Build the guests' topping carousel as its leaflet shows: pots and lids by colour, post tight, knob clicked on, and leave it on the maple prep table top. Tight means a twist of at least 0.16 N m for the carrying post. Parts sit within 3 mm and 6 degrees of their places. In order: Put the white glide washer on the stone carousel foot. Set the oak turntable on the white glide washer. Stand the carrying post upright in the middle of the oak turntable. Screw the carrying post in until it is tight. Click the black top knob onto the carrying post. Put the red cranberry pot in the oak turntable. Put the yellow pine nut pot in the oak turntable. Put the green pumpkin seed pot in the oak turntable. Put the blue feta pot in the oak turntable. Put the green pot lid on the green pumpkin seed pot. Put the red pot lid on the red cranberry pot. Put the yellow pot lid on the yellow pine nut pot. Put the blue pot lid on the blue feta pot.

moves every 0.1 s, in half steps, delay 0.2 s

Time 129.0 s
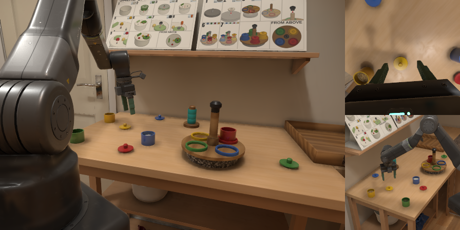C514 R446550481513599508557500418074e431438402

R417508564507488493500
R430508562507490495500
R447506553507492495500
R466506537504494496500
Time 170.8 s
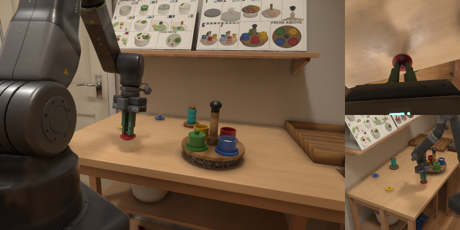C514 R466550415494599488588500453014e448417373

R603476514500500500500
R606478526
R603478532
R601476536
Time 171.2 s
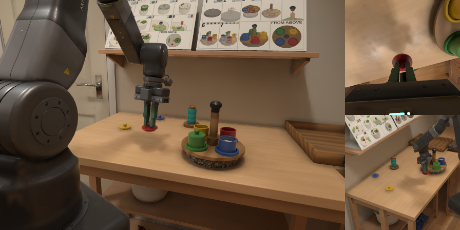C514 R488544418493599488588501453014e458417372

R601476538
R601476536
R603478532
R605480520
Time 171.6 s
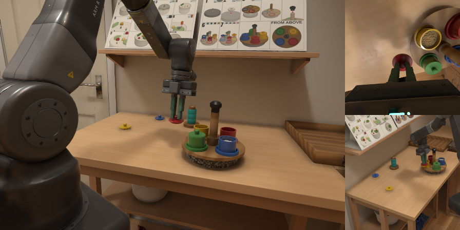C514 R510539426493599488588501453014e468422378

R606486506
R606494488
R601500472
R586504462
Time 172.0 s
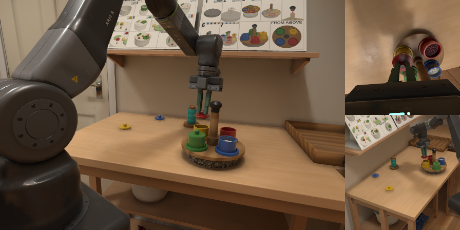C514 R534536428493599488588501453014e480429381

R566508460
R543510470
R524510482
R509504493
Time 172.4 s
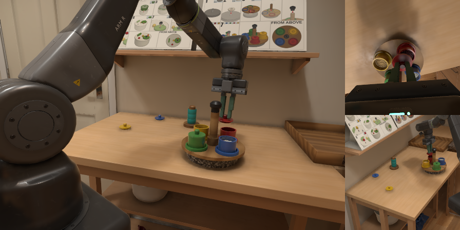C514 R549538420493599488588501453014e489432380

hold
hold
hold
hold
hold
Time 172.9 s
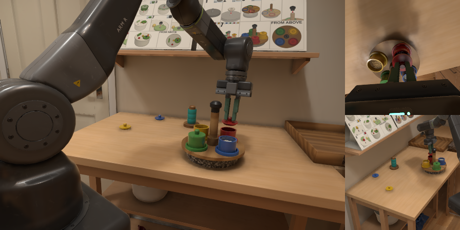C514 R551539419493599488588500453014e490433380

R496498500
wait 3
R498506498
R496516498
R498524498
